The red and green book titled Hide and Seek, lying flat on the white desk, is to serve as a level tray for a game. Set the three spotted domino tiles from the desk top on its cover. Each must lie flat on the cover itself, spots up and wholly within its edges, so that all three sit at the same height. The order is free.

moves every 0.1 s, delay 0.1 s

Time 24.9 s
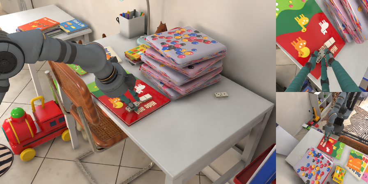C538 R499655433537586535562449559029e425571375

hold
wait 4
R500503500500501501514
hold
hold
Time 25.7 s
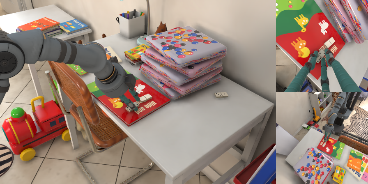C538 R499655433537586535563449559032e425571376

hold
hold
R499503500499499500500
hold
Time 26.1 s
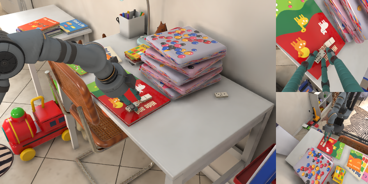C538 R499655433537586535563449559042e425571376

hold
R500502500
R501495500500501501500
R502486499501501500500
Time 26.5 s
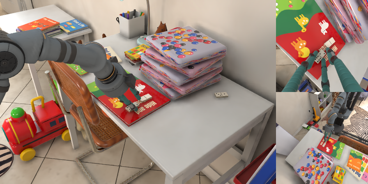C538 R499655433537586535563449559042e425571376

R507474497505504498500
R514467496509508498503
R525469493511510498500
R535473490513511497500
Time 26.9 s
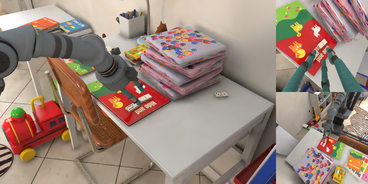C538 R503644432542582539566443549046e423569373

R541480487515512497500
R542486487515511497500
R544492488515510497500
R545495488516510497500
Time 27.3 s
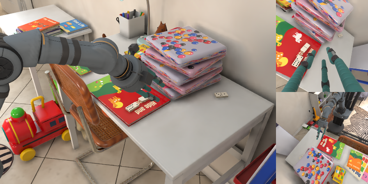C538 R520636427552571547570433524046e429569367

R546497489516510497500e525509492
R547499491516510497500e526513496
R547501497517509497500e528518500
R548502501517509497500e529524504
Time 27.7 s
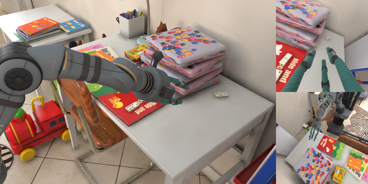C538 R540635422562557554569428497046e440573364

R546504509517509497500e527532511
R542506517518508498500
R537509525518507498500
R535512529518507497500
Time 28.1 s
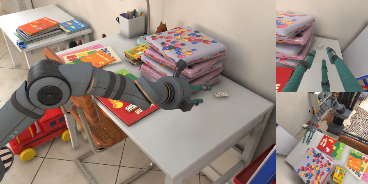C538 R559638426570541558566431470046e453585367

R530515533518506497500
R527517534518506497500
R523517532519506497500
R517516528519505498500
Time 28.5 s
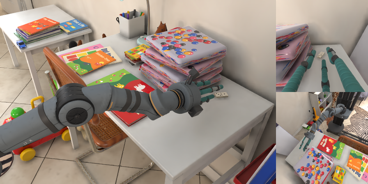C538 R573644439576524560561440447046e462608375

R510512521514503498500
R506509514509502498500
R503505508505501498500
R501503505
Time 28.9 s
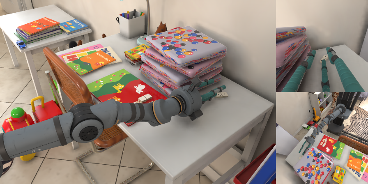C538 R577649447579512560557450435046e465628380

hold
hold
hold
R504500505
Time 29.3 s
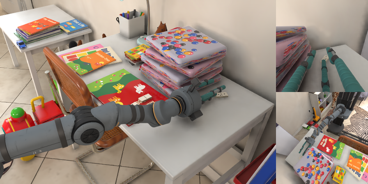C538 R577650448579511560557450435046e465631381

R508501508
R508503508
R506503506
R504503505
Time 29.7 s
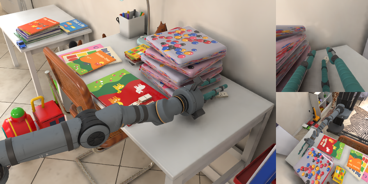C538 R580650451579511560557450435046e468634380

R504504503
R502505502
R500506501
R499505500
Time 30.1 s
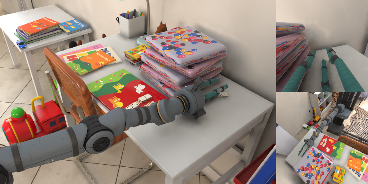C538 R581652452579511560557450435046e471639379

hold
hold
hold
R500502500
hold
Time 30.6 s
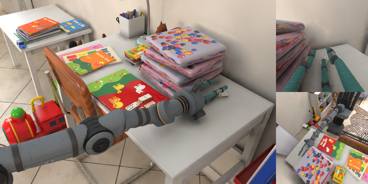C538 R581653452579510560557450435045e471640379

R500502498
R499501496
R498501493
R497500491
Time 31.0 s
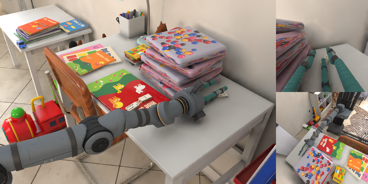C538 R581653451579511560557450435045e470639379

R496500488
R495500488
R496500489
R497500491
